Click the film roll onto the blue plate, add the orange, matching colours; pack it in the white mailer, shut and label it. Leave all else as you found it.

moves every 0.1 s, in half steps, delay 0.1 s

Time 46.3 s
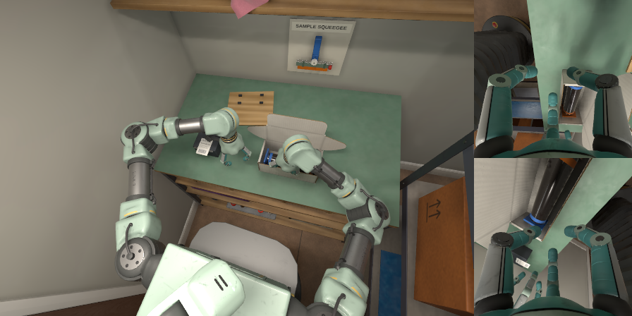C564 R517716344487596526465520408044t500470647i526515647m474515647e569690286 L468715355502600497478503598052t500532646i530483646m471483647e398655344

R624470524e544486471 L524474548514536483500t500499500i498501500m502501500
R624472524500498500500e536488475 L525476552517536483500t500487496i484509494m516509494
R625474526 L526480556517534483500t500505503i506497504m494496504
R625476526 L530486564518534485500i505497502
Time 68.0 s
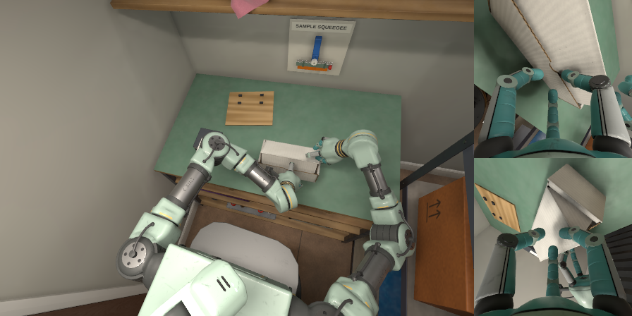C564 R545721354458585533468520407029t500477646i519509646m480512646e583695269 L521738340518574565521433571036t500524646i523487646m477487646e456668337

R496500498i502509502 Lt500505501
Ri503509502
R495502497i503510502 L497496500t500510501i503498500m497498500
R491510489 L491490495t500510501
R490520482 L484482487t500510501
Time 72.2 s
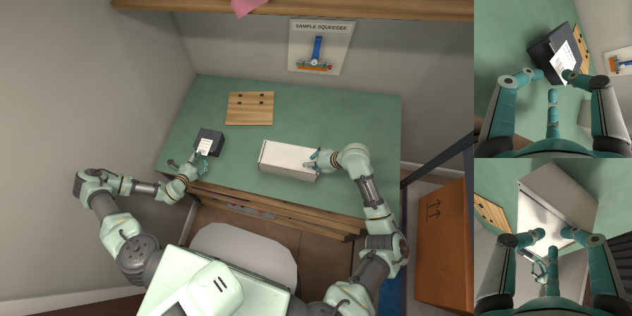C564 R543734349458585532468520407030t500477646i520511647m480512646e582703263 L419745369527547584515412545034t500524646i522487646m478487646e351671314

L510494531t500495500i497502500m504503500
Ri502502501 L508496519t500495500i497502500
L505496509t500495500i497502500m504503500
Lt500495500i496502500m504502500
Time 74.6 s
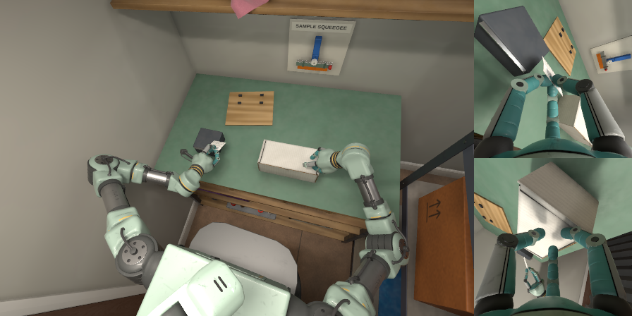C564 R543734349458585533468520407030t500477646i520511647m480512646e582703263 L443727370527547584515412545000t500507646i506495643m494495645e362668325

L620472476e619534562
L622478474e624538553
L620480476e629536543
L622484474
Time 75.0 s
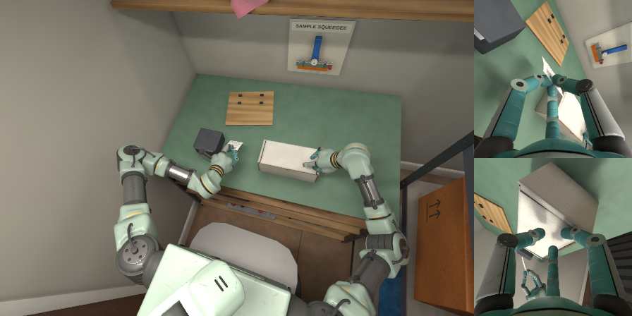C564 R543734349458585532468520407030t500477646i520512647m480512646e582703263 L464723366527547584514412545000t500507646i506495643m494495644e381674336

L622488474
L623490476
L623494476502498499500
L620498476e631528501
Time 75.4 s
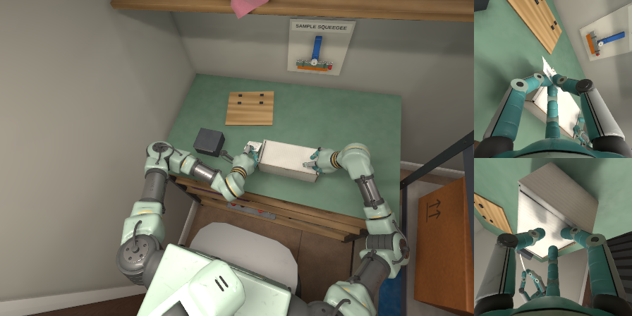C564 R543734349458585533468520407030t500477646i520511647m480512646e582703263 L485721362526547584514412545000t500507646i506495643m494495644e404681341

L620502476
L619506477
L614510478
L596516481
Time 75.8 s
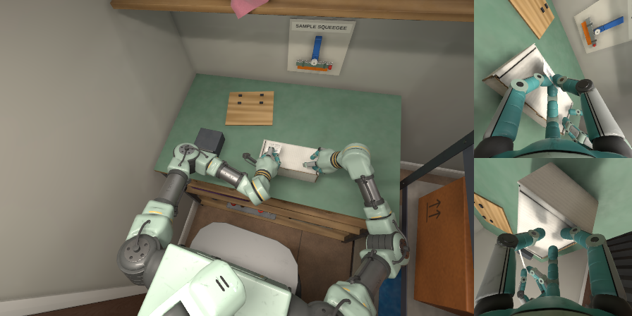C564 R543734349458585533468520407030t500477646i519511647m480512646e582703263 L509723358526547585513412545000t500507646i506495643m494495644e431687339

L571518485500500500500
L540514492
Li493505496
hold
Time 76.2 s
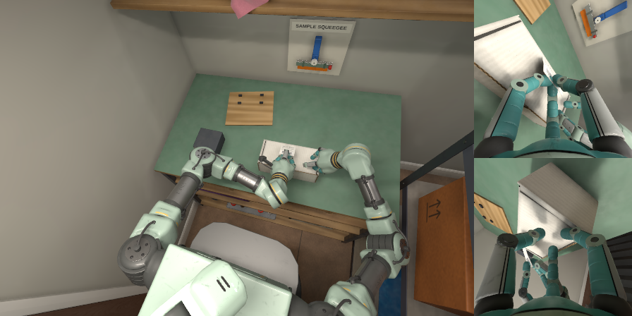C564 R543734349458585533468520407030t500477646i519512646m480512646e582703263 L519725357525547585514412545000t500507646i506495643m494495644e440689336

hold
Ri504502501 L496496498
L497498497
L497510497498500501500
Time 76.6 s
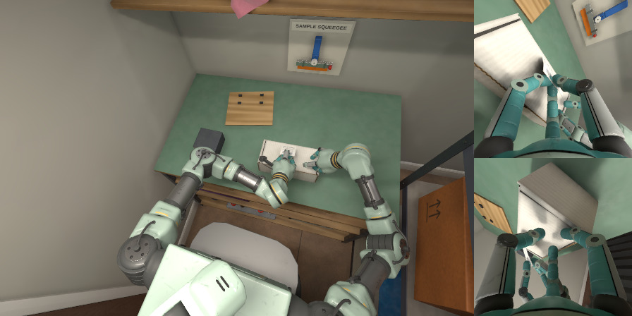C564 R543734349458585533468520407030t500477646i519511647m480512646e582703263 L519725357526547585514412545000t500507646i506495644m494495645e441689336

L499522496494498502500
Ri505502502 L499524496485498504500
L499516496477498506500
L497508500468500508500e499466514
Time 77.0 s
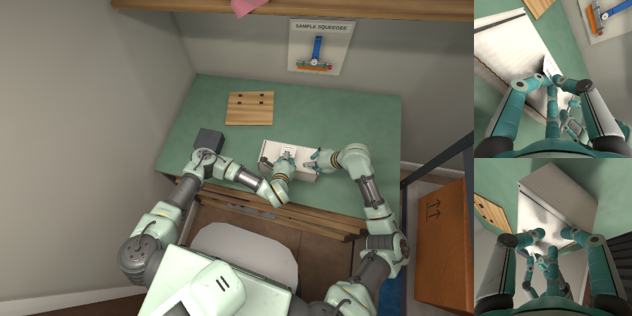C564 R543734349458585533468520407030t500477646i519511647m480512646e582703263 L519729356524552582515414550000t500507646i506495644m494495645e441690335

L497504500462500511500
L497502500458500512500
L499502498456500513500
Ri505502501 L498502501456500513500
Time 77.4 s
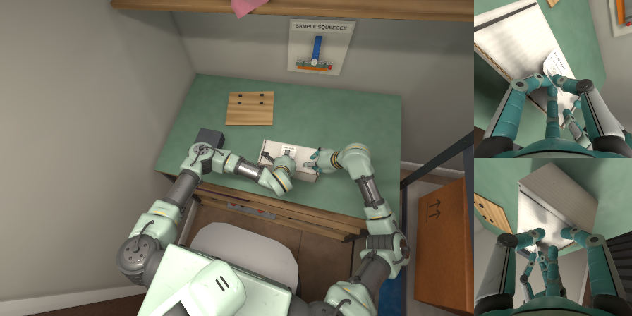C564 R543734349458585533468520407030t500477646i520511647m480512646e582703263 L519731356520570568520429567000t500507646i506495644m494495645e441684338

L498502501456500513500
L498504501456500513500
L500504500456500513500
L499506498456500513500
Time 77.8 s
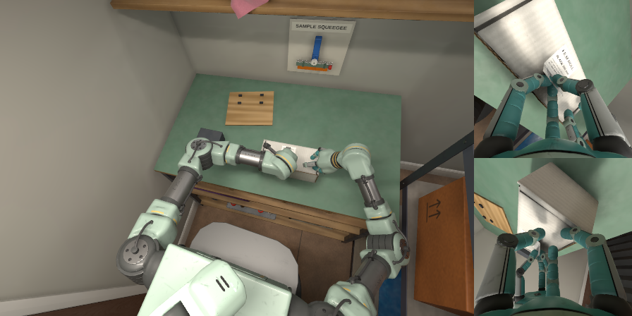C564 R543734349458585533468520407030t500477646i520511647m480512646e582703263 L519733356513587547525451584000t500507646i506495644m494495645e442679339

L500504500455500511500
L500504500456500510500
L498504501456500510500
Ri505502501 L498506501456500513500
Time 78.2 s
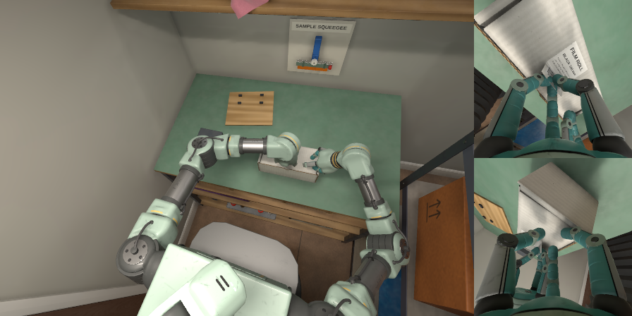C564 R543734349458585533468520407030t500477646i520512647m480512646e582703263 L519734356506597523527476593000t500507646i506494644m494495645e444676340

L498508501456500513500
L498510501456500513500
L498514501459500513500t500493497i497505498m505505497
L499514498465500511500t500495498i499504499m502504498
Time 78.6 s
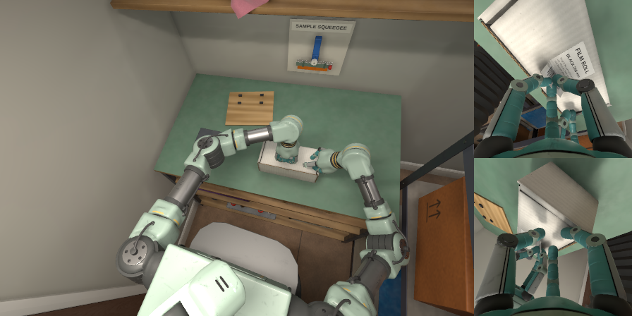C564 R543734349458585533468520407030t500477646i520511647m480512646e582703263 L519734357498600494528506596002t500507646i506492644m494493645e453673337

L497516497474500509500
hold
Lm504506497
L497516490497502503500m503506498
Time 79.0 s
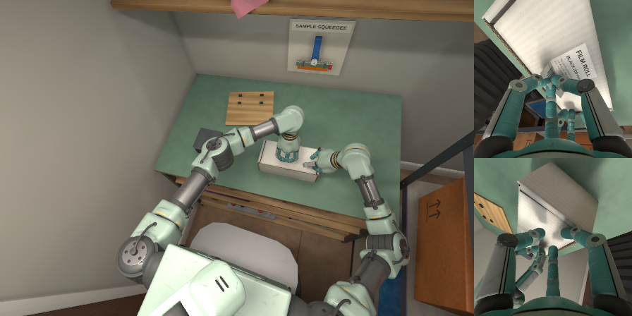C564 R543734349458585533468520407030t500477646i520511647m480512646e582703263 L519735357495598483527517595003t500506645i507491645m493492645e459672335

Lt500495498i497506497m504507497
Lt500494498i496507496m505508496
Ri504503501 Lt500493497i495508495m507508495
L495514488t500495498i496506497m505506496
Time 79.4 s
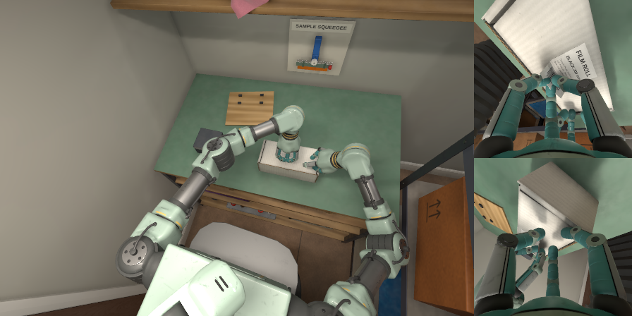C564 R543734349458585533468520407030t500477646i520511647m480512646e582703263 L519735357495598483528518594003t500506645i507491645m494492645e459672335

L496514485t500498499i499502499m502502499
L493514482t500501500i501499500m499499500
L493512479t500503500i502499500m497499500
Ri504502502 L493510479t500504501i503499500m496499500
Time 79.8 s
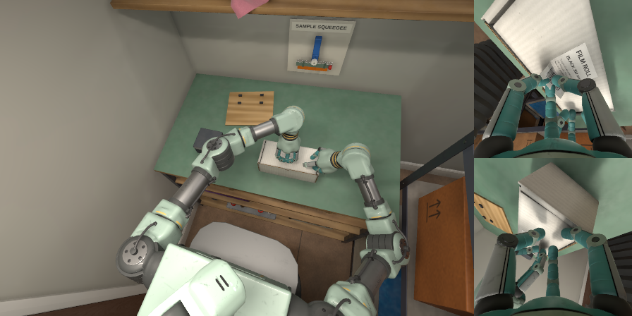C564 R543734349458585533468520407031t500477646i520513646m480512646e582703263 L519735356495598483528518594006t500507644i509489645m493490646e458673335

L493508482t500505501i504499500m495498500
L494506484t500516502i513496501m485495501
Ri504500501 L494504484498500501500t500524502i517494501m477492501
L494502484t500525502i512496501m475491501
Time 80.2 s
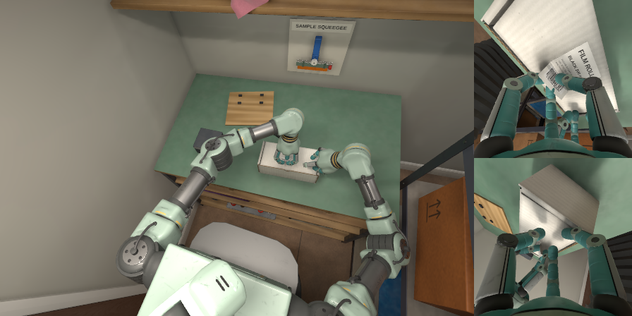C564 R544734349458585532468520407031t500477646i520513647m480512646e582703263 L518736355495598482528518594016t500514644i516487646m491491644e457673335

L496500485t500525503m474490502
Ri503501501 L494502492t500521503i502500500m492496501
L493504495t500513503i499502500m500500501
Ri502502501 L492504496t500499502i494505498m510505499
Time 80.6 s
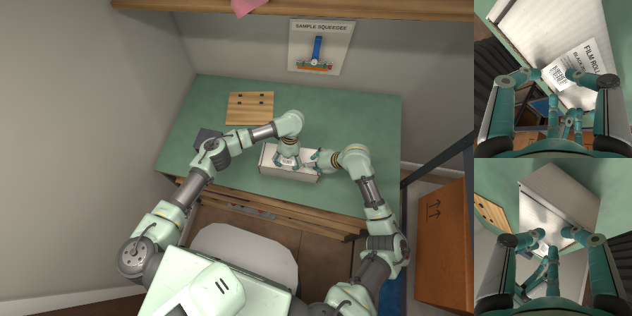C564 R543734349458585533468520407031t500477646i521511647m480512646e582703263 L519735352495598482528519594050t500531644i525485646m467482646e456673336

L491504495t500492500i488507495m515508496
L491504492t500489499i487507495m515508495
Lt500491498i491505496
Lt500506503i510494504m494496503
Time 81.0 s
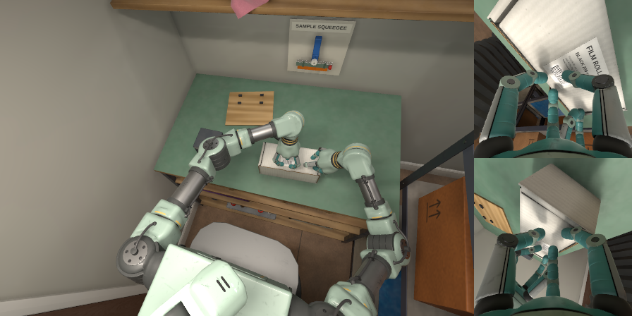C564 R544734349458585532468519407031t500477646i520512647m480512646e582703263 L518735351495598482528519594025t500523644i514492642m482490643e455674336

hold
Ri502500501 Lt500507503
Lt500506502
Lt500500501i498502500m503501500
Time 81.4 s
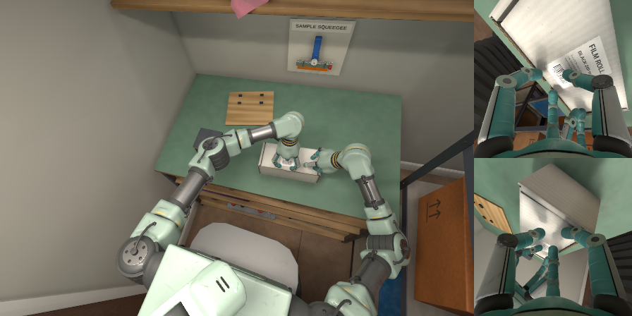C564 R544734349458585533468520407030t500477646i520512647m480512646e582703263 L518735351495598482528519594040t500526645i524485647m475486646e455674336

L501502507504496499500i496503499m503502499
L506504513509490498500t500496499i492505497m507504498
L506504513517490496500t500492498i487507495m512507496
Ri502500500 L505504512523494494500t500492497i487507494m512507495
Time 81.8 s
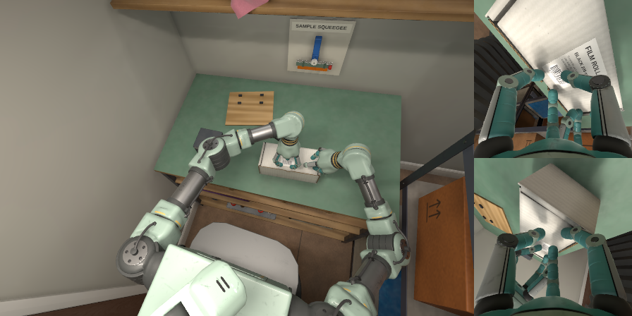C564 R544734349458585532468520407030t500477646i520512647m480512646e582703263 L519735353496599485525516596030t500522645i520489645m479488645e455674336

L502504512523498494500t500494498i490505496m510506496
L502502514521498493500t500507503i509495504m493496504
L502500522515498496500
L505498527509500498500t500509504i511494505
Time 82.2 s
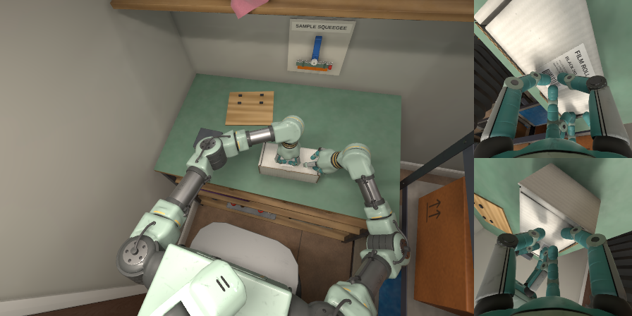C564 R544734349458585532468519407030t500477646i520512647m480512646e582703263 L520736355500600498523502597018t500518644i514492643m485491644e452675337

L504500533t500508503
L505502535t500508503
L505502535m498499500
L503502532t500508502
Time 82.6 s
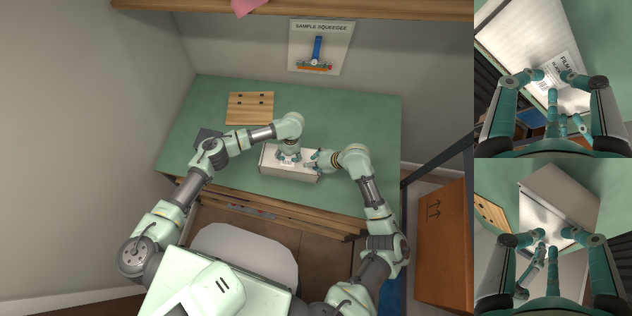C564 R544734349458585533468520407030t500477646i520511646m480512646e582703263 L522736361500600500523500597031t500521645i521488646m479488647e455674336

L499502521t500509503m498500500
Lt500509503m499500500
L495504504t500509503
L496504501t500509503m501500500
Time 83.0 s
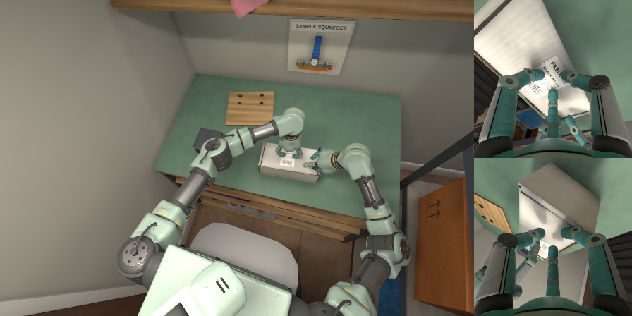C564 R544734349458585533468520407030t500477646i520511646m480512646e582703263 L522736364500600500523499597033t500523646i521488646m478487646e457673335

Ri501501501 Lt500509503
R497496500 L494500499t500510503
R497486500e497502505 L490480498500500500500
R499470498 L482454494503500500500
R499448498503502500500 L466428487509500498500t500501501
R501432494i499500499 L448410478513500497500t500494499
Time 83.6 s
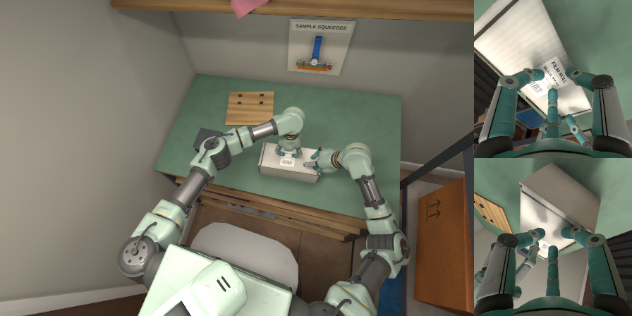C564 R544733349458585532468519407031t500477646i521512647m480512646e582703264 L522733365500600501523499597039t500532648i521488646m479487646e456672336

R504424492504502499500 L430410472516500494500t500493498
R505422491506500498500 L421416467519500495500
R508424491506500498500 L412428466521500493500
R509432490506502498500 L412436466522500495500
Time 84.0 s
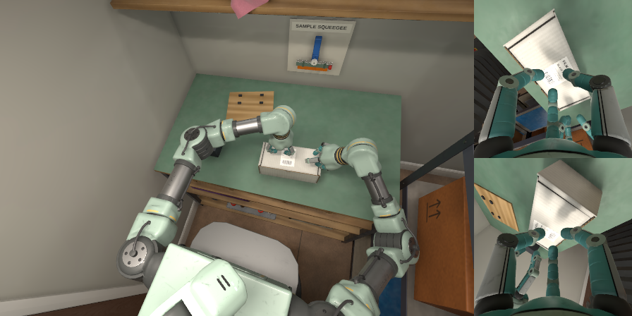C564 R544721348459584535467522408030t500477646i520512646m480512646e586697264 L512718361503599511523489597035t500526647i521488646m479487646e440665343

R508442491507502499500 L420448470519500495500t500499500
R508456491 L437460474515500496500
L460476484509500498500
R502488496 L481488493504500499500
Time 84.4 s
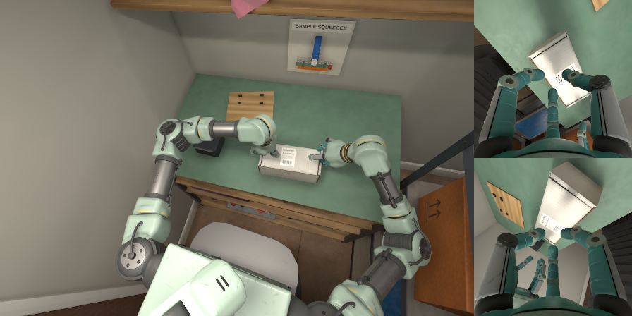C564 R546710347460583539466526409030t500477646i520512646m480512646e590692263 L498709356507597523522476594034t500525647i521488646m479487646e424658346

hold
hold
hold
hold
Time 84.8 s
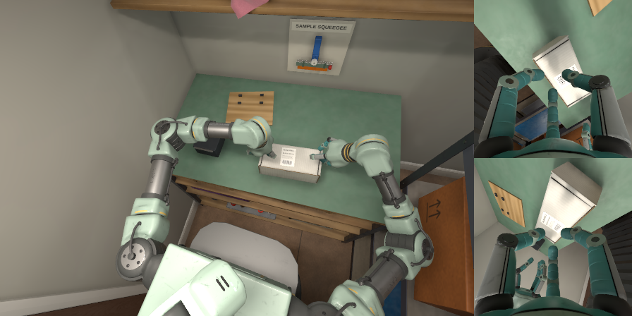C564 R547709347460583539466526409030t500477646i520512646m480512646e590691263 L496708356507596525522474594034t500525647i521488646m479487646e422656347

hold
L497496497
hold
hold
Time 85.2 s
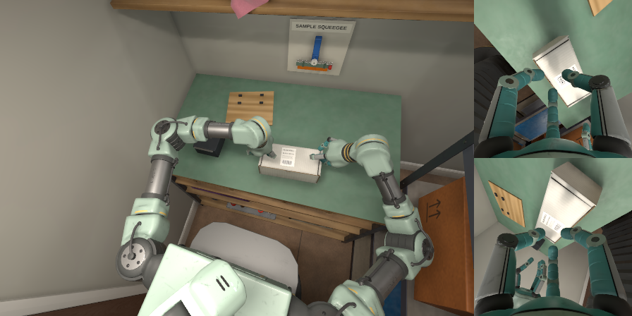C564 R547709346460583539466526409030t500477646i520512646m480512646e591691263 L496708355507597525522474594034t500525647i521488646m479487646e422656347

hold
hold
hold
